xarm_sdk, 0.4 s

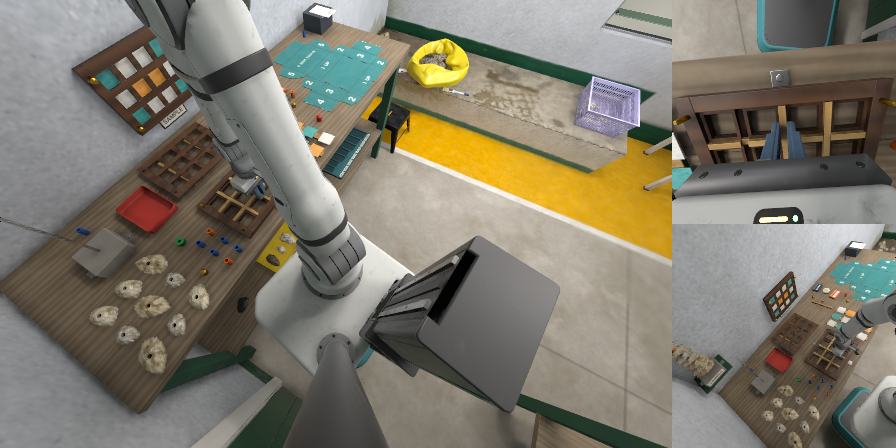R 408 -47 849, 0 0 -100, -17 99 0, 9. Base. Camera -38 104 1485, 26 -32 -91, -77 -63 0
arm.set_servo_cartesian([408.1, -46.7, 849.2, 179.7, 0.0, -170.3])
arm.set_gripper_position(69)
base.move(0.0, 0.0, 0.0)

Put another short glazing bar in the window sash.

arm.set_servo_cartesian([408.0, -46.8, 849.0, 179.8, 0.3, -170.3])
arm.set_gripper_position(185)
base.move(-0.1, 0.0, 0.0)
